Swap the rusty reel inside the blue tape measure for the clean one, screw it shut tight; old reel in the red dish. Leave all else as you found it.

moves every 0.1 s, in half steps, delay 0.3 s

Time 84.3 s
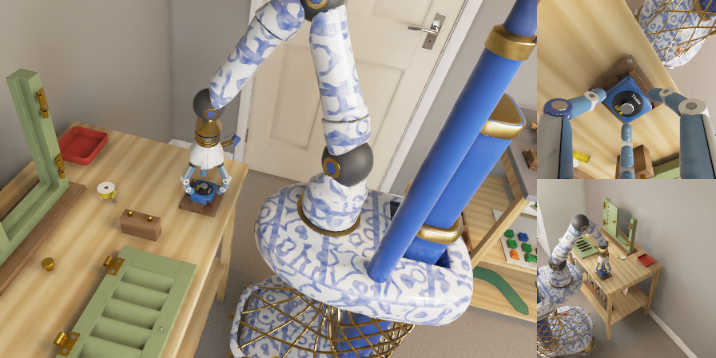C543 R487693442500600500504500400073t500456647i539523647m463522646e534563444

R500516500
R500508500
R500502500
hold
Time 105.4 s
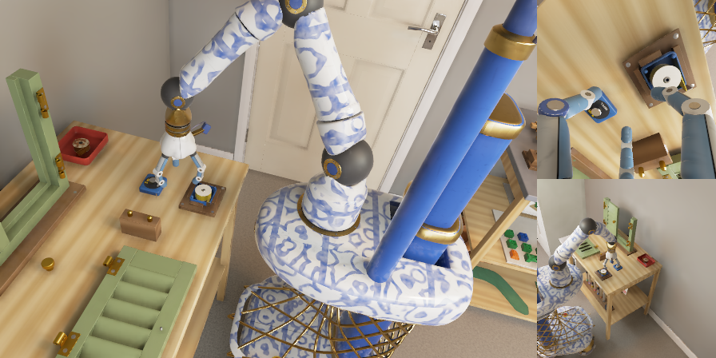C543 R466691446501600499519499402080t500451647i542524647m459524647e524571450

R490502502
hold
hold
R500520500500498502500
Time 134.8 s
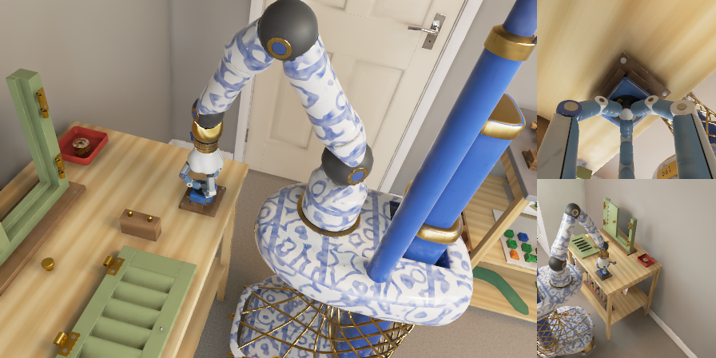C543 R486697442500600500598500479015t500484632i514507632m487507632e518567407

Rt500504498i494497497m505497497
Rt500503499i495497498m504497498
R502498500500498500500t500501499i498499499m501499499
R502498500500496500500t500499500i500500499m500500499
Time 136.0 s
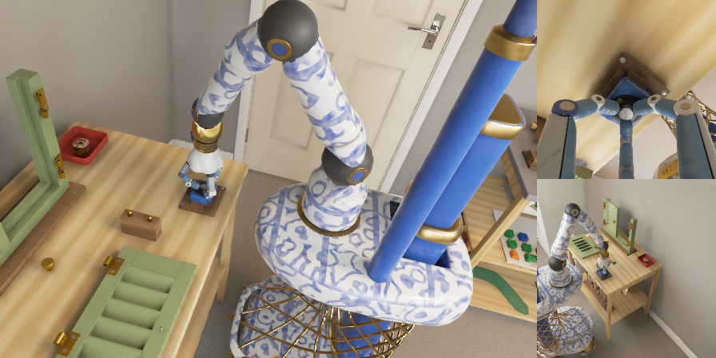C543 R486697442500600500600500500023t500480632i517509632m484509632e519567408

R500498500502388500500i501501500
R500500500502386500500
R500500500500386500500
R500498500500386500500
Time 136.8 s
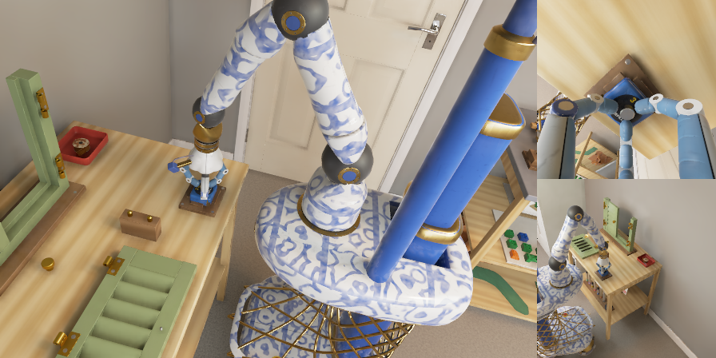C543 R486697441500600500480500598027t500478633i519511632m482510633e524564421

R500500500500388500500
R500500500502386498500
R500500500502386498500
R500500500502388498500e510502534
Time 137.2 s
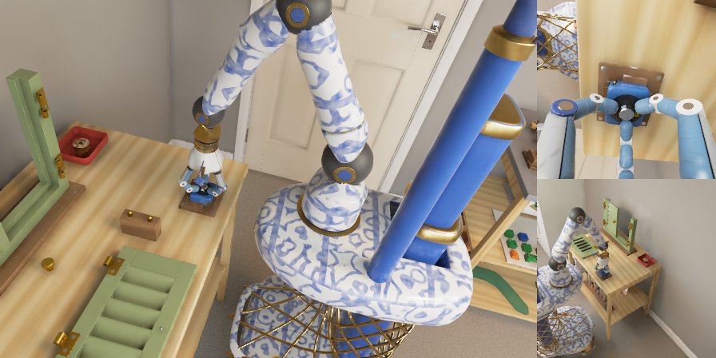C543 R486697441500600500412500547027t500478633i519511632m481510633e526563427

R500500500502388498500
R500500500500386498500
R500500500500388498500
R500500500502386498500
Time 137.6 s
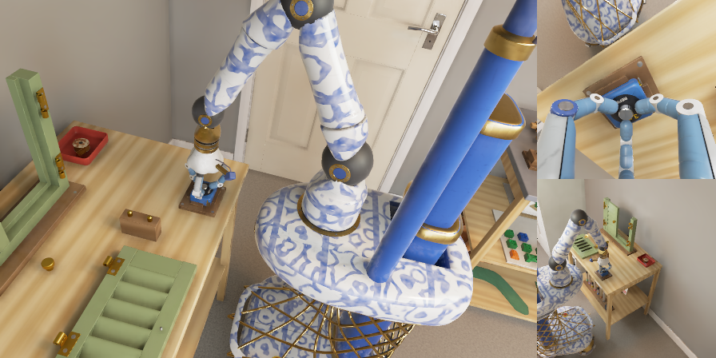C543 R486697441500600500408500461027t500478633i519511632m481510633e528563433

R500500500502386498500
R500500500500386498500
R502500500500388498500
R500500500502386500500
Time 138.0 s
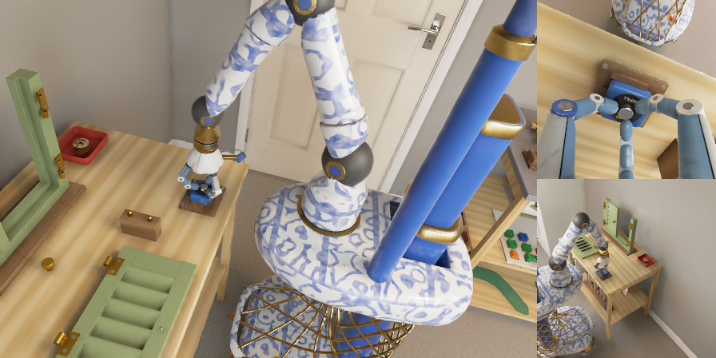C543 R486697441500600500472500404027t500478633i519511632m481510633e529564440

R500500500502386500500
R500500500502386498500
R500502500502384498500
R500502500500394498500
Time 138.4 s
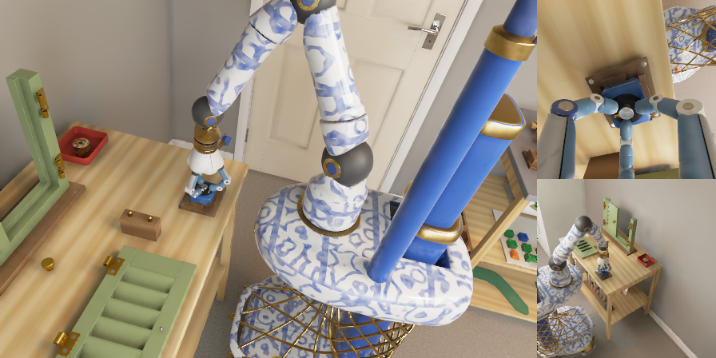C543 R486697440500600500556500417027t500478633i519511632m481510633e531566447

R502500500500434498500
hold
hold
hold
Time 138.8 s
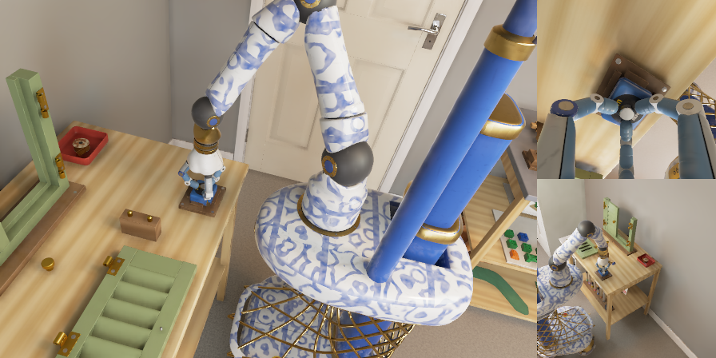C543 R486697440500600500599500484027t500478633i519511632m481510633e533569454

Rt500503500i498499500m503499500
R500500500500500500500t500505500i496498500m505498500
Rt500505500
Rt500504500i496498500m504497500
Rt500499500i496498500m504497500
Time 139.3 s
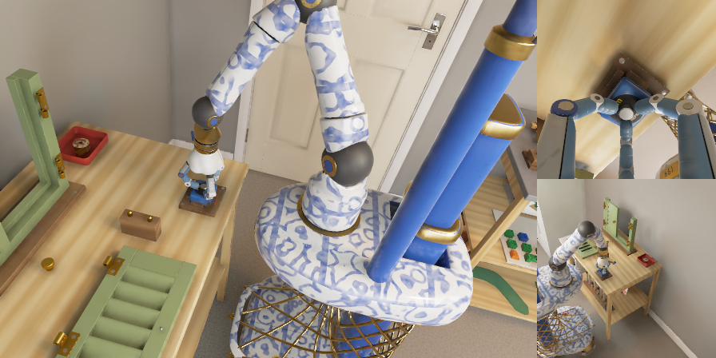C543 R486697440500600500599500487026t500479633i519511632m482510633e534569455

Rt500499500i499500500m501499500
Rt500504497i495497496m505497496
Rt500509495i491495493m510495492
R500500500500508500500t500510494i488493491m513493490
R500498500500550502500
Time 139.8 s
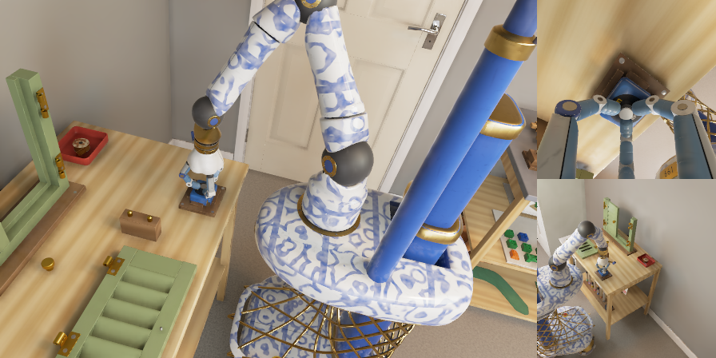C543 R487697440500600500599500487018t500482633i515508633m487507633e534569455

R500498500498592502500
R500498500498610502500
R500498500498614502500
R500498500498614502500m511493492
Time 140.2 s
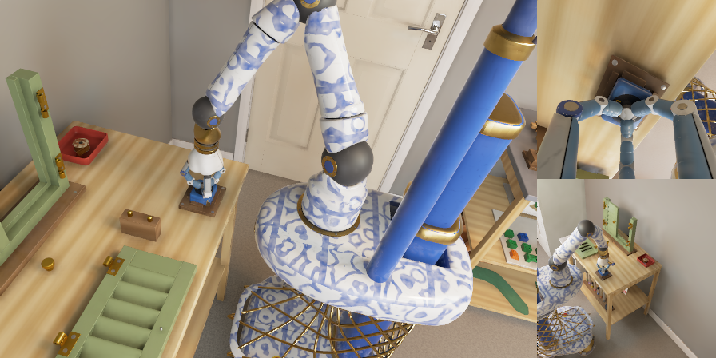C543 R486697440500600500592500462015t500484632i514508632m488507632e533568453

R500498500498614500500
R500498500500614500500
R502500500500614502500
R502498500498614502500
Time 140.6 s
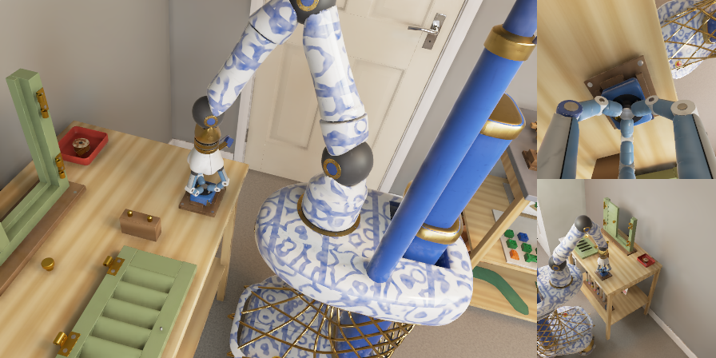C543 R486697441500600500529500404015t500484632i514508632m488508632e531566446

R502498500498614502500
R500500498498614500500
R500500498498616500500
R500500498498614500500
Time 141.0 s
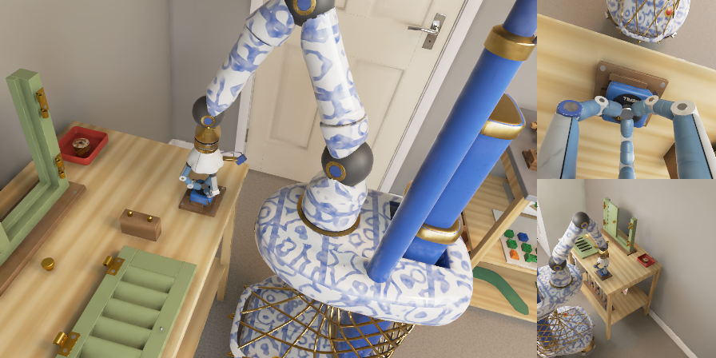C543 R486697441500600500444500417015t500484632i514508632m488508632e529564439

R500500498498614502500
R500500498500614502500
R500500498500612500500m511492491
R500500498498616500500
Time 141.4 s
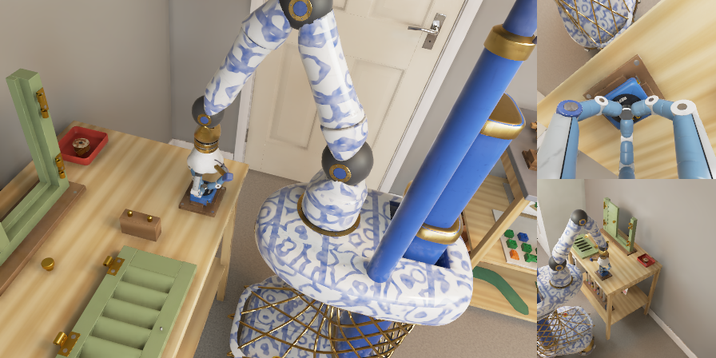C543 R486697441500600500400500492015t500484632i514508632m488507632e527564433

R500500498498614502500
R500500498498614502500
R500500498498614500500
R500500498498614500500
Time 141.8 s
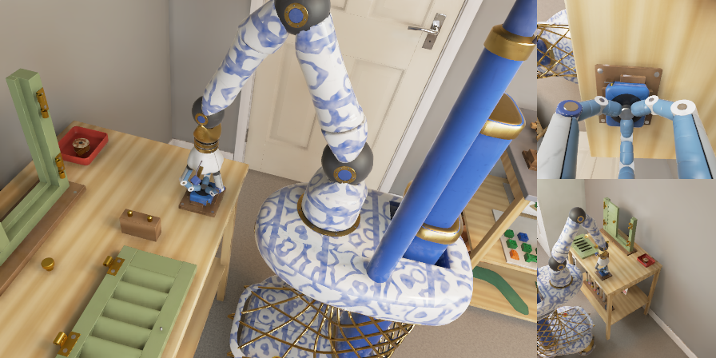C543 R486697441500600500431500572015t500484632i514508632m488507632e525563427

R500500498498614500500
R500500498500614500500
R500500500500616500500
R500500500498614500500
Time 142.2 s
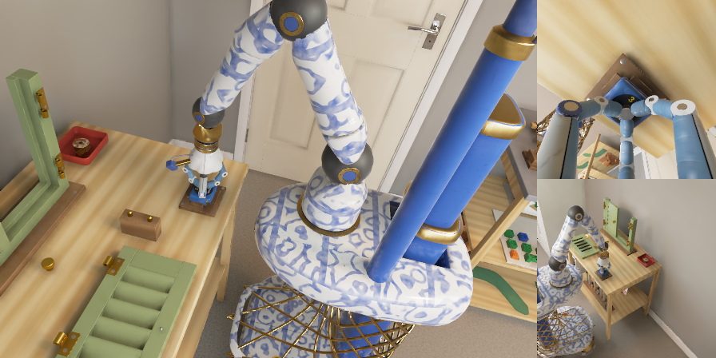C543 R486697442500600500502500600015t500484632i514508632m488507632e523564421

R500500500498612500500
R500500498500616500500
R500500500500616498500
R502500500498614498500
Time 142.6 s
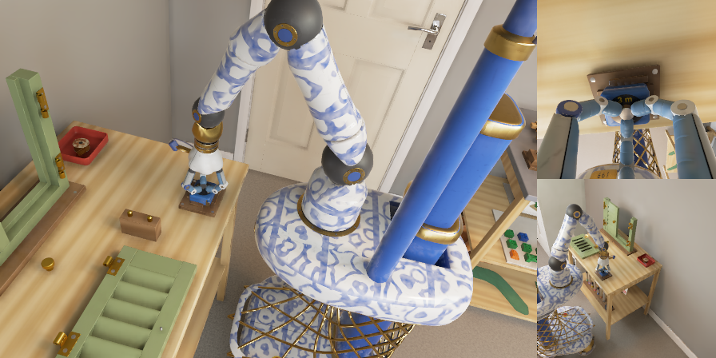C543 R486697442500600500585500553015t500484632i514507632m488507632e521565415

R502500500500608500500m509491492
R502500500500566500500
Ri486496491m508490492
hold
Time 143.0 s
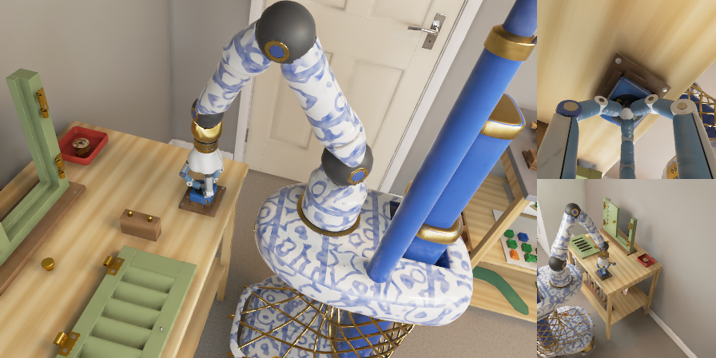C543 R486697442500600500595500468015t500484632i515506632m489508632e518568407

R502500500500500500500
hold
Rt500507496i489497494m506493494
R502498502500498500500t500502499i496499498m502497498
Rt500499500i501500500m499500500
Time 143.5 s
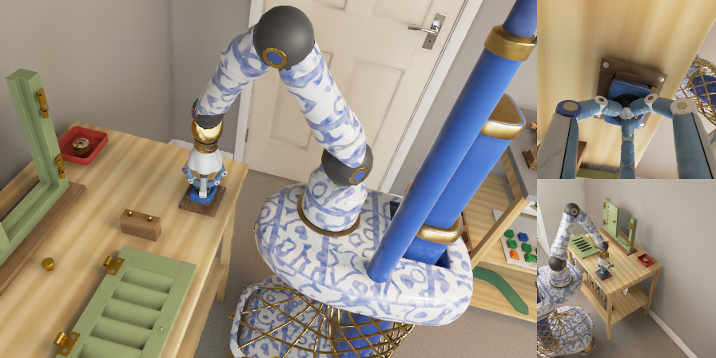C543 R486697442500600500587500451015t500484632i516505632m490508632e517569404

R502498500500496500500t500499500i501501500m499501500
R500498500500490500500t500498500i502501500m499501500
R500498500500462500500i502502500m498501500
R500498500500430500500t500496499i503502499m497502499
R500500500502414500500t500498500i502501500
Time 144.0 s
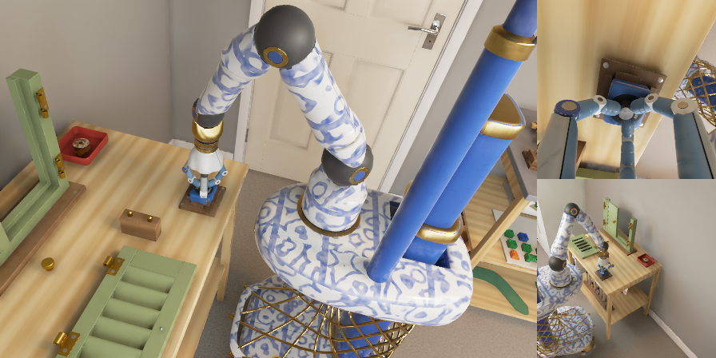C543 R486697442500600500588500452018t500482633i517506632m488509632e518568404

R500500500502412500500i500502500m496501500
R500498500500414500500m496500501
R500498500500414500500i499502501
R500500500500414500500i500502501
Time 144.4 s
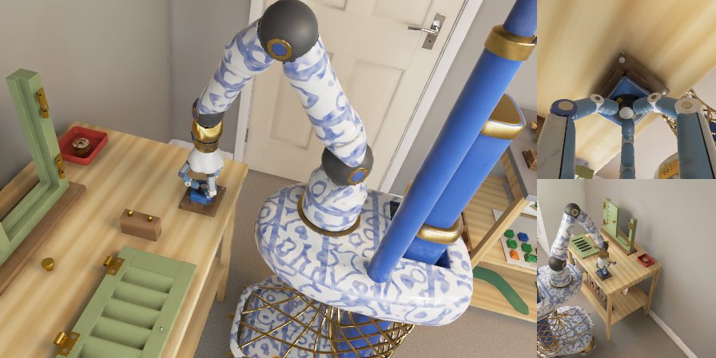C543 R486697442500600500600500496024t500479632i519508631m486511631e519567408

R500502500500422500500
R498500500500450500500
R500498500
hold
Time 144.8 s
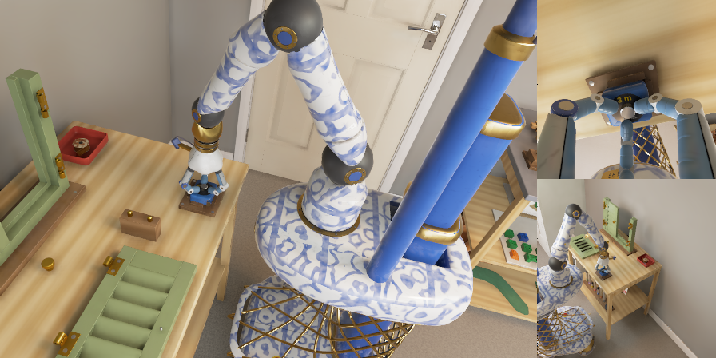C543 R486697442500600500581500559026t500479633i519510632m482511632e521565414

hold
Rt500503500i498499500m502499500
Rt500505500i496498500m504498500
Rt500505500i496498500m504497500
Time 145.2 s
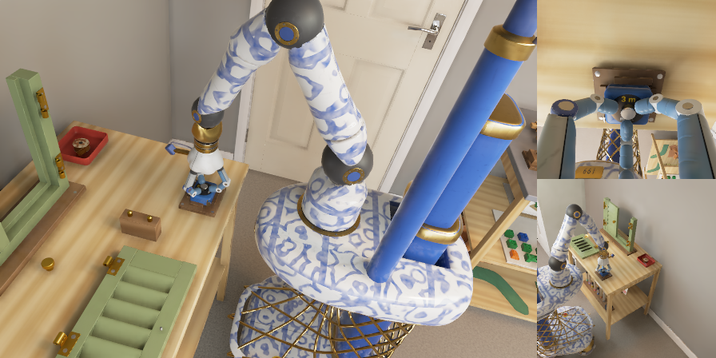C543 R486697442500600500566500575027t500479633i519511633m482511632e521565415

Rt500504500i496498500m504497500
R500500500t500504500i500501500m504497500
Rt500499500i499499499m501500500
Rt500504496i491495494m507496494
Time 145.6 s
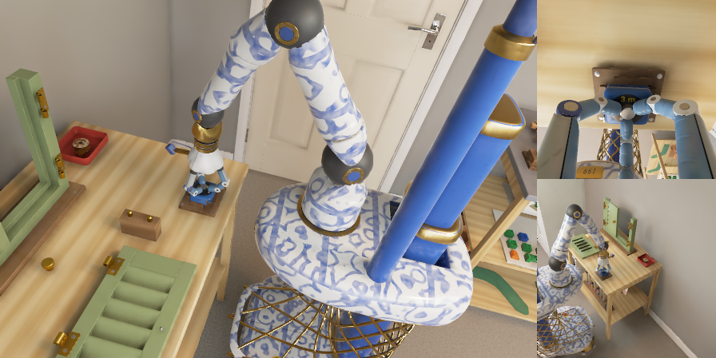C543 R486697442500600500566500575019t500484633i516509633m485509632e521565415

Rt500508494i485491490m512493490
R500500500500502502500t500509494i486492490m513493490
R500500500500518502500i487493491m512494492
R500500500500536500500
R500500500500544498500
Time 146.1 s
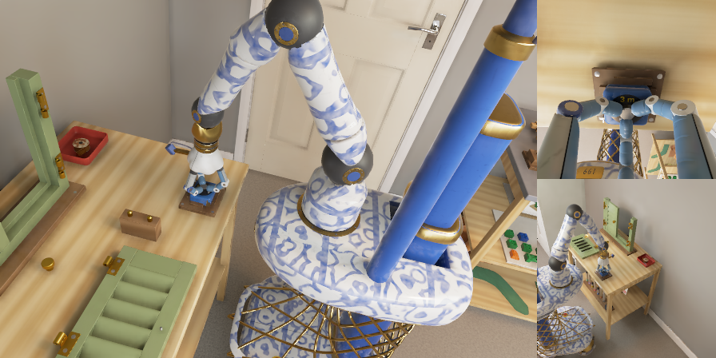C543 R486697442500600500566500575015t500485632i514508632m487507631e521565415

R500500500500544500500m511492492
R500500500500544500500
R502500500500544500500t500509494i484496490m511490491
R500500500498544500500t500511493i481496488m512489489
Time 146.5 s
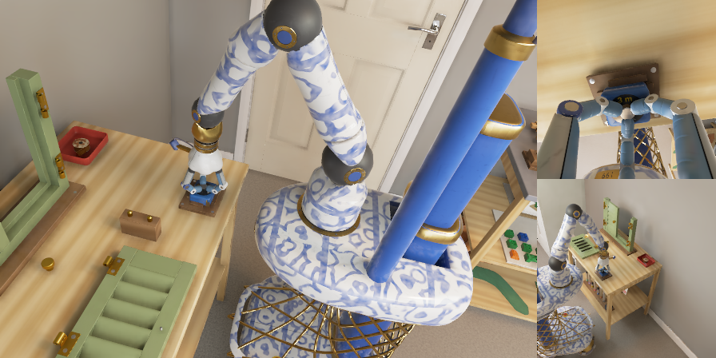C543 R486697442500600500584500555015t500485632i516506632m489509631e521565413

R500502500498544500500t500512491i479496486m513487487
R502502500500546500500t500513491i478496486m513486487
R502500500500546500500
R502500500498544500500m513485487
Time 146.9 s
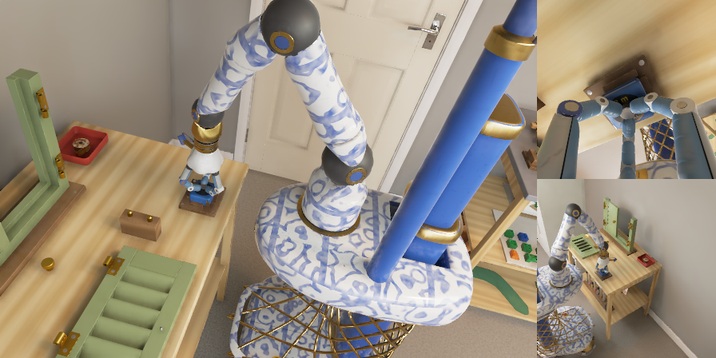C543 R486697442500600500597500524015t500485632i517504632m490510631e520566411

R502502500500544500500
R502502500500546498500i477498485m512484486
R502502500498544498500
R502502500498544500500
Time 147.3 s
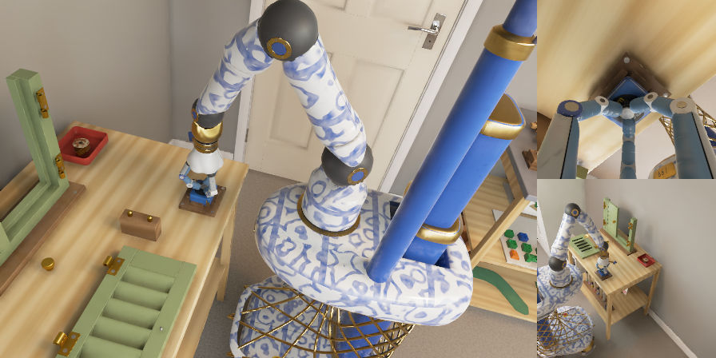C543 R486697442500600500600500490015t500485632i517504632m490510631e519567408

R504502500500542500500i476501486m511481486
R504502500500526500500
R504502500500510500500
Ri475503486m510480486
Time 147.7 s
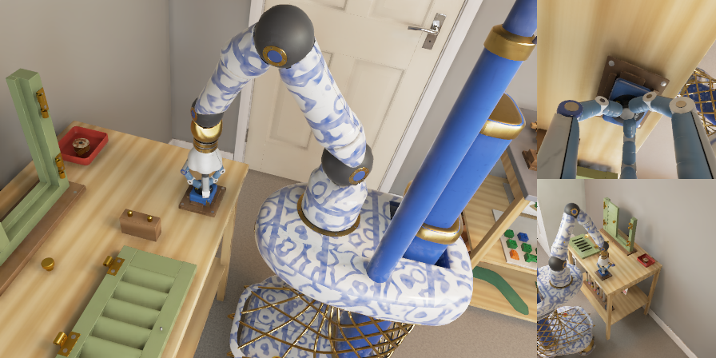C543 R486697442500600500591500458015t500485632i517502632m490511631e517568405

hold
Rt500510493i481500489m511485489
R502500498500498500500t500504498i494500497m504495497
R502500498500496500500t500499500i501499500m501501500
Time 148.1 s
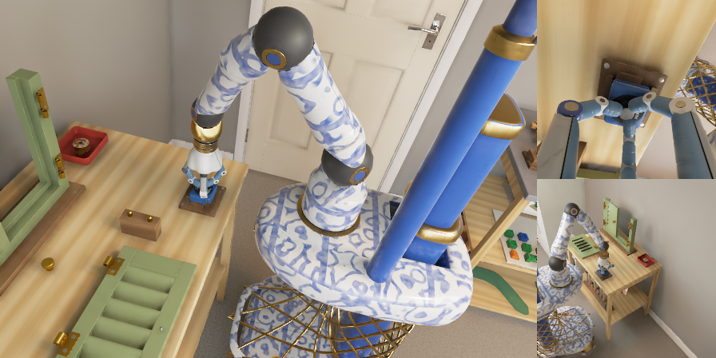C543 R486697442500600500587500451015t500485632i517502632m490511632e517569404

R502500500500494500500t500499500i502500500m500502500
R502496500500494500500t500498500i502501500m498502500
R502478500500496500500t500498500i502502500m497501500
R502456500t500495499i504504500m494502500
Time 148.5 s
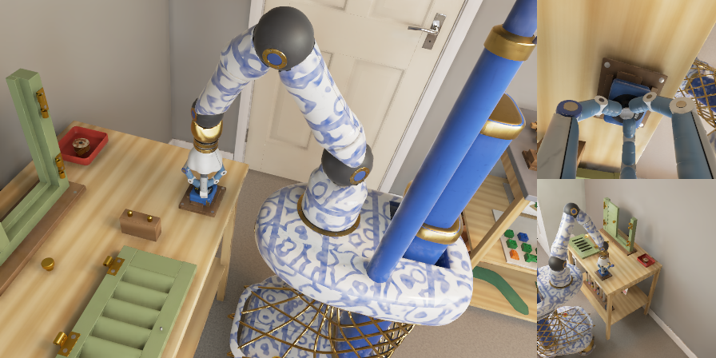C543 R486697442500600500588500453017t500483632i517502632m489511632e517569404

R502436502t500490500i507508500m489504500
R500422502t500488501i508510501m488504501
R502418502t500492501m490502501
R502422500500500498500t500496500i503505500e556478493
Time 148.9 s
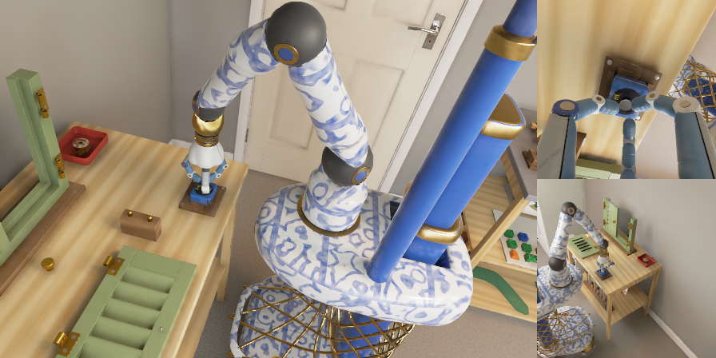C543 R486690442500600500590500456025t500479632i521505632m485513632e521566403

R502434500e537488484
R500450500i500501500m499500500e523494483
R500472502
hold
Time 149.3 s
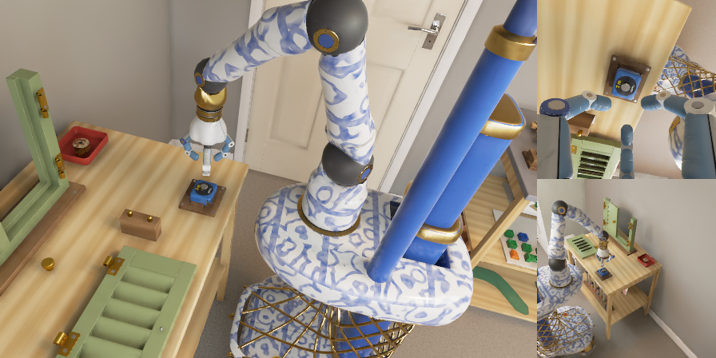C543 R486672442499600500590501456045t500469633i527515633m474515633e536559402

R500500500500500498500
hold
hold
hold
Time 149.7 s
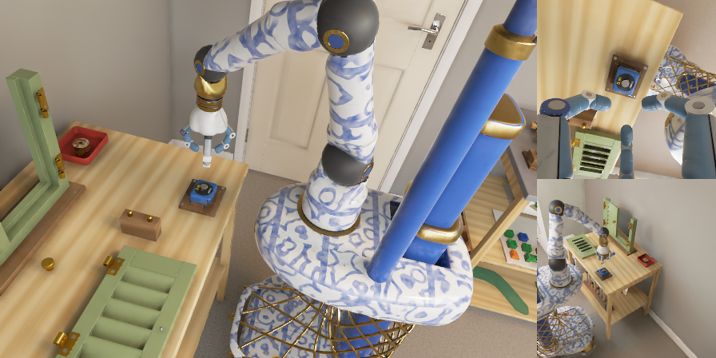C543 R486667442500600500590500456046t500469633i527515633m473516633e539558401

hold
hold
hold
hold
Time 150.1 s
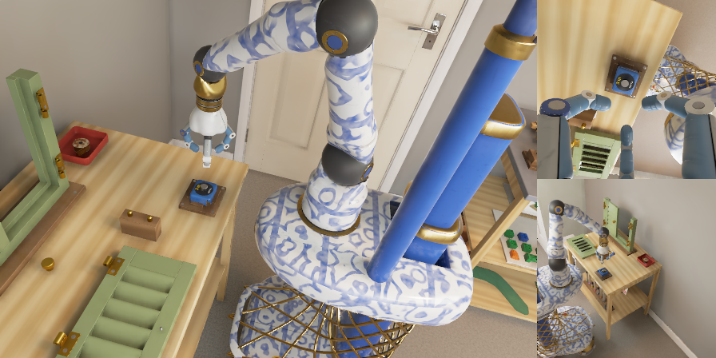C543 R486667442500600500590500456046t500469633i527515633m473516633e539558400

hold
hold
hold
hold
